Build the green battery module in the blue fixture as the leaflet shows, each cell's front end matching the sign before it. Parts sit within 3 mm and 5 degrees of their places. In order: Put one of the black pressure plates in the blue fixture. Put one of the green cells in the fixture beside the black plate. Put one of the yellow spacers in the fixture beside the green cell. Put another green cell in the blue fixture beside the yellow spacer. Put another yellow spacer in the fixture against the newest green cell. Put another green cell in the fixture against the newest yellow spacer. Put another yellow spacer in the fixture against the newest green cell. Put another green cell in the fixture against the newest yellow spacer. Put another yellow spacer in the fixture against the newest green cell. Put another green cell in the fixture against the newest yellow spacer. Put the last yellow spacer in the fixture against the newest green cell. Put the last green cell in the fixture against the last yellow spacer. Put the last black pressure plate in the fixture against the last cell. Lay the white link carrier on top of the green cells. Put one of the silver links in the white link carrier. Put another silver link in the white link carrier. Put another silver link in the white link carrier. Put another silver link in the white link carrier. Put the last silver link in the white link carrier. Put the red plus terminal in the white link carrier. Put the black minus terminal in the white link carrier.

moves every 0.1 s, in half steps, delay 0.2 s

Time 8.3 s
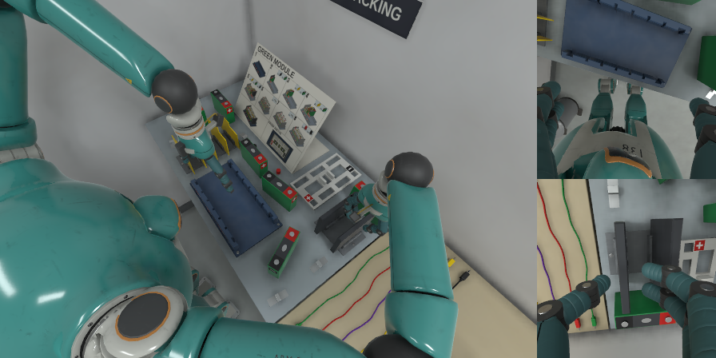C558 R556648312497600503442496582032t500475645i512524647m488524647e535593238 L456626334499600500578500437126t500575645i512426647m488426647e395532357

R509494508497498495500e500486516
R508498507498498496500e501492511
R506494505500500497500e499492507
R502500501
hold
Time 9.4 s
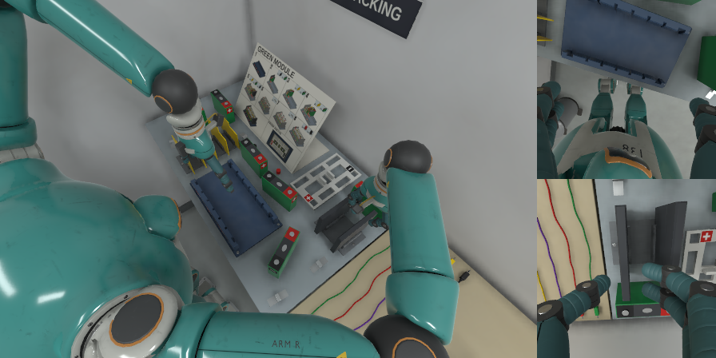C558 R558649314501600501442500581032t500475645i512524647m488524647e535590242 L456626334499600500578500437126t500575645i512426647m488426647e395531357

R501558498t500505499i500496499m500496499
R501546498t500499500i500501500m500501500
R500532497t500499500i500501500m500501500
R498516499t500499501i500501501m500501501
R500506500
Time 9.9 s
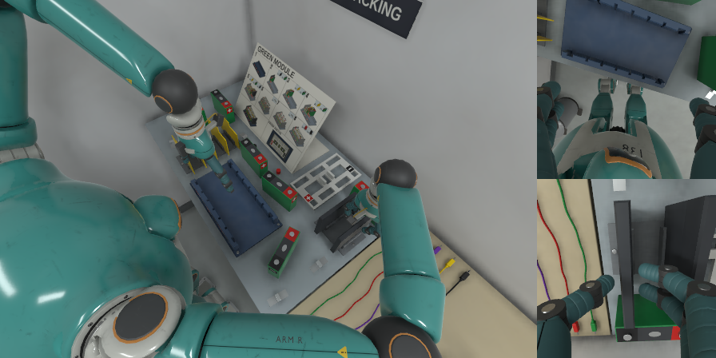C558 R558662313501600500442501581025t500479645i512521646m488521646e536595242 L456626334499600500578500437126t500575645i512426647m488426647e395531357

hold
R500500500
hold
Lt500505498i500495498m500495498
Lt500514492i500486493m500486493
Lt500522484i500477486m500477486
Lt500522482i500476484m500476484
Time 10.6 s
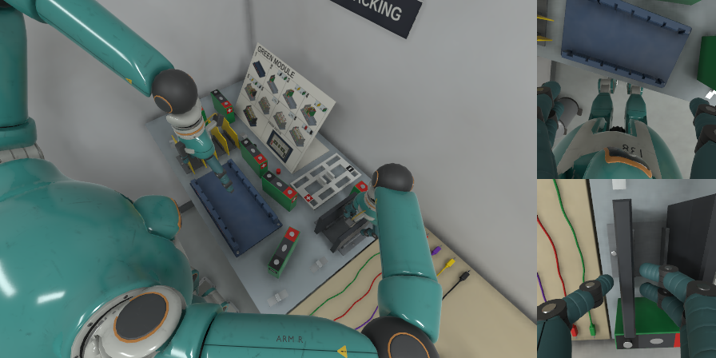C558 R558663313501600500442501581026t500478646i512521647m488521647e536596242 L456626334499600500578500437126t500580644i512422645m488422645e395531357

Lt500516486
hold
Lt500503497
hold
Rt500505500i500495500m500495500 L499502504500498500500t500496503i500504502m500504502
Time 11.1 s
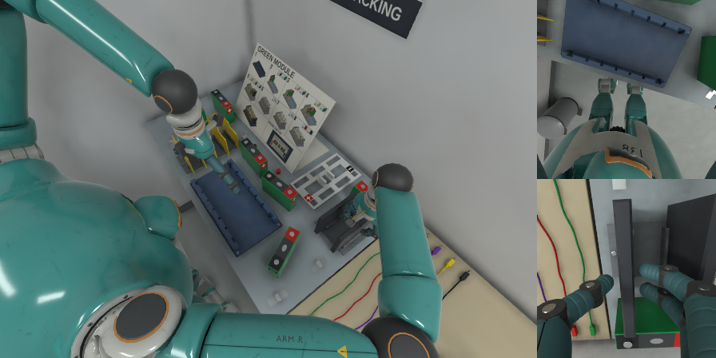C558 R558663313501600500442501581026t500478646i512521647m488521647e536596242 L456626334499600500578500437126t500602626i512398629m488398629e395531357

Rt500506500i500494500m500494500 L486506528498490499500t500488510i500513508m500513508
R499502502t500506500 L474512557497482497500t500488510
Rt500506500i500494500m500494500 L462518586496474499500t500489509i500512507m500512507e449518561
Rt500506500i500494500m500494500 L454524604496468499500t500490508i500510506m500510506e441528570
Rt500503499i500498499m500498499 L449528610494466498500t500497502i500506504m500506504e427538577
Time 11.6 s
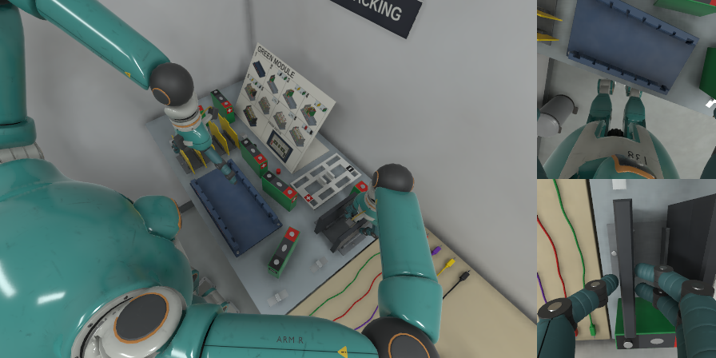C558 R558663313501600500442501581013t500485646i512515647m488515647e536596242 L450629348501600497587498450126t500589636i512412637m488412637e388533365

Rt500509496i500493497m500493497 L449528610493464499500t500497503i500504503m500504503e428542570
Rt500515492i500489495m500489495 L449526610494464500500t500499501i500500501m500500501e430538556
L452526609494466500500t500492504i500505502m500505502e428546554
Rt500515493i500488495m500488495 L450530608494466500500t500497501i500502501m500502501e430554553
R498498499t500515493i500487495m500487495 L449532610494464500500t500492504i500507503m500507503e435558547
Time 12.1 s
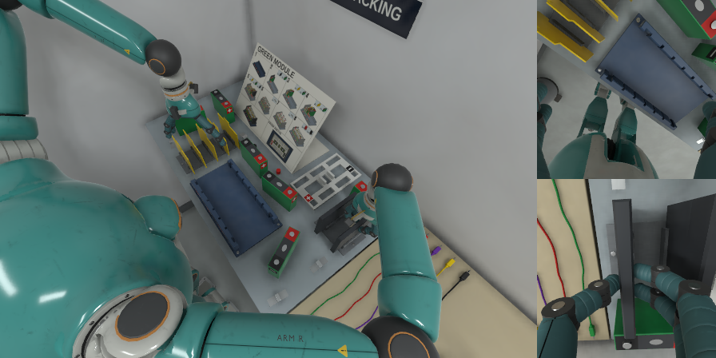C558 R558664313501600500442501581009t500487645i512513646m488513646e536596242 L436637377504600491598495481126t500582641i512418641m488418641e369544383

R500472500t500516493i500486495m500486495e501500498 L452528609494464500500t500502499i500499500m500499500e440556538
R500442500e496472499 L450530608494466500500t500499501i500501501m500501501e448556532
R499410502500498500500t500517492 L450532608494466500500t500504498i500498499m500498499
R489394506500492500500t500517492 L449538607493466502500t500502499
R466396518499472502500t500516493i500488495m500488495 L450540605492466503500
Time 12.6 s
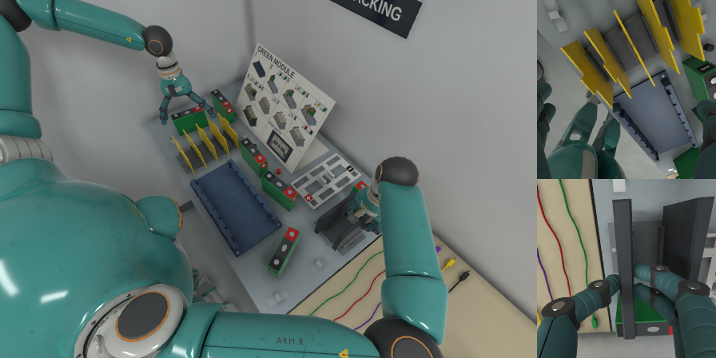C558 R558649313501600500441501581009t500487645i512513647m488513647e535591242 L423645407507599486599495515126t500582641i512419642m488419642e353560392

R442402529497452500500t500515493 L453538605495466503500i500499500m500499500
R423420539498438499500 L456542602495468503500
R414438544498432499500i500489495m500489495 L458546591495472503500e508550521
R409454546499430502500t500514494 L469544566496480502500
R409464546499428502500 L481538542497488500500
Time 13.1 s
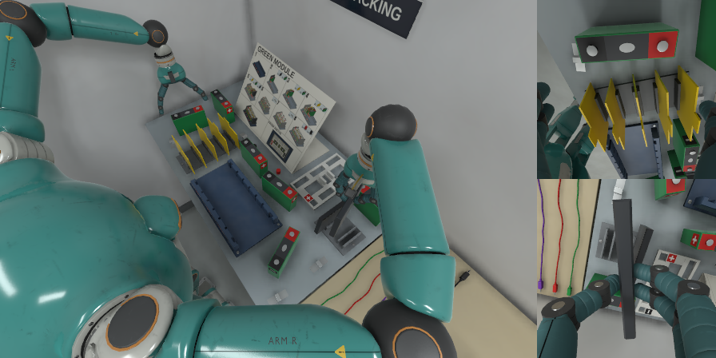C558 R542629322502600499412502547009t500487645i512513647m488513647e534584249 L412655431508598482591500541126t500583641i512418642m488418642e353572398

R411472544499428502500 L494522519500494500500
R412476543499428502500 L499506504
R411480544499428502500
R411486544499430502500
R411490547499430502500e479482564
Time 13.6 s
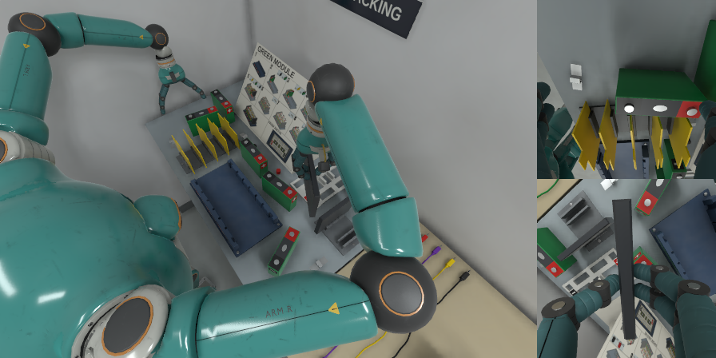C558 R515621335502600499403501474009t500487645i512513646m488513646e532582264 L409661437509598481589500546126t500583641i512418642m488418642e354576399

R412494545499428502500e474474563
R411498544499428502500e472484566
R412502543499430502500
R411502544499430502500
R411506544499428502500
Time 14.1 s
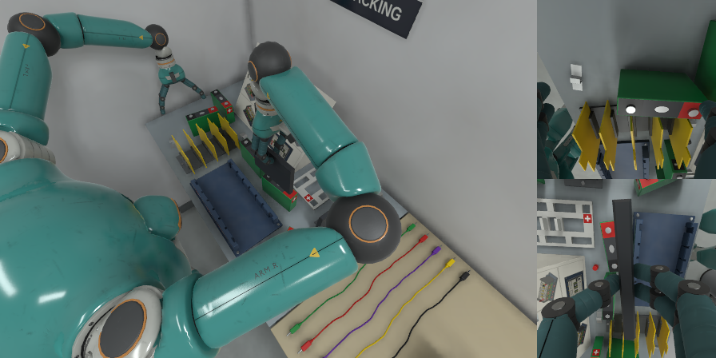C558 R493621347502600498435500424009t500487645i512513646m488513646e525578283 L409661437509598482589500546126t500583641i512418642m488418642e354576399

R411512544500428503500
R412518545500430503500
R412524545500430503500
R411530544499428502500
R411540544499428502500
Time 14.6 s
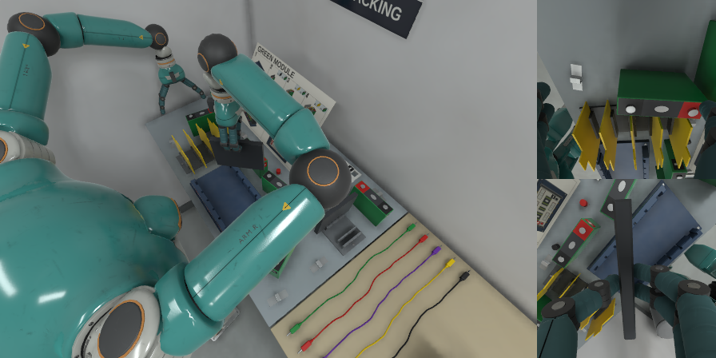C558 R466626360502600497504497400009t500487645i512513646m488513646e512582303 L409661437509598482589500546126t500583641i512418642m488418642e354576399

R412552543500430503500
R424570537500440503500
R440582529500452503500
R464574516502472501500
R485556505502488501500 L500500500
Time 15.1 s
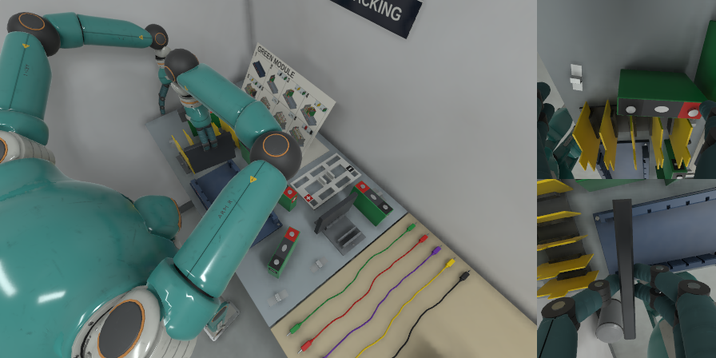C558 R447642370503600496553496416009t500487645i512513646m488513646e497591317 L409661437509598481589500546126t500583641i512418642m488418642e354576399

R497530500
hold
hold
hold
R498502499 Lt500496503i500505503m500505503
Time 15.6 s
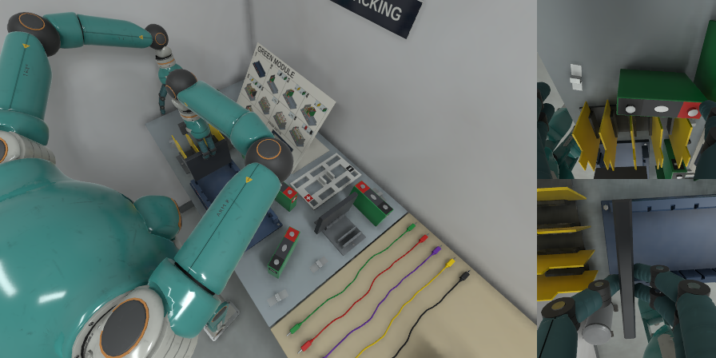C558 R446650371502600497558496419009t500487645i512513646m488513646e496596318 L409661437509598481589500546126t500583641i512418642m488418642e354576399

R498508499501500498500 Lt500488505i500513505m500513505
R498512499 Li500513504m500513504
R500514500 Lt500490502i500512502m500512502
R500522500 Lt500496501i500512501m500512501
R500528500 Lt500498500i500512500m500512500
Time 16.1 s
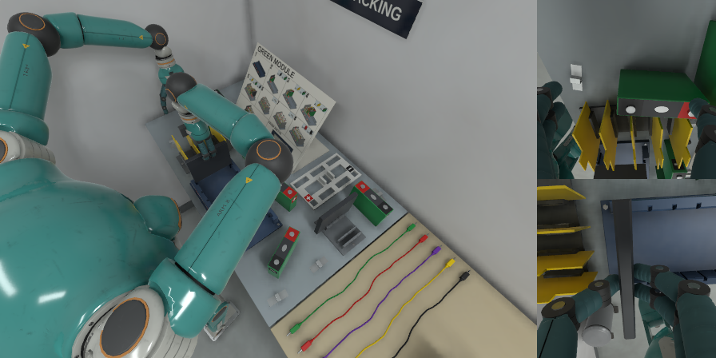C558 R445653371503600498558496419009t500487645i512513646m488513646e496597318 L409661437509598481589500546124t500572645i512431647m488431647e354576399

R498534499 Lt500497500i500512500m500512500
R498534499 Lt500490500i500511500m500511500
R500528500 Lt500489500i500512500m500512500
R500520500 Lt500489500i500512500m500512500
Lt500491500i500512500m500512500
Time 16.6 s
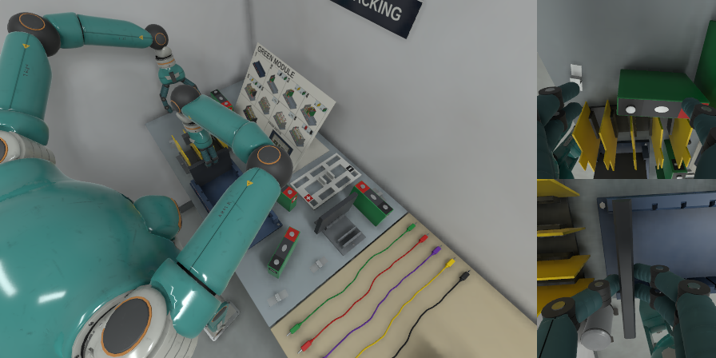C558 R445661371503600498558496419009t500487645i512513646m488513646e496602318 L409661437509598481589500546097t500562646i512448647m488448647e354576399

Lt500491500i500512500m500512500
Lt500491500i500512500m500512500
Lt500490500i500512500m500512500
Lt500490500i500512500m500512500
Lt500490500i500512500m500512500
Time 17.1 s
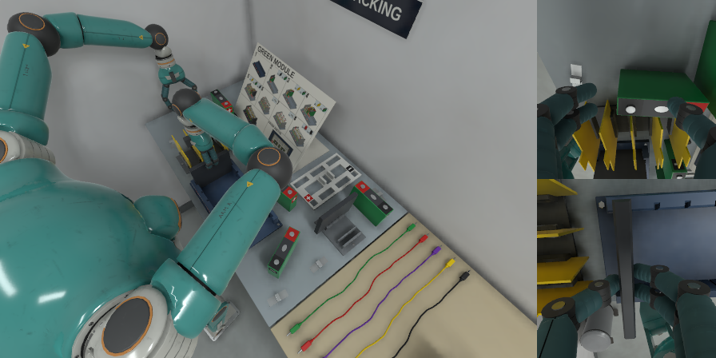C558 R445663371503600498558496419009t500487645i512513646m488513646e496602318 L409661437509598481589500546063t500547646i512467647m488467647e354576399

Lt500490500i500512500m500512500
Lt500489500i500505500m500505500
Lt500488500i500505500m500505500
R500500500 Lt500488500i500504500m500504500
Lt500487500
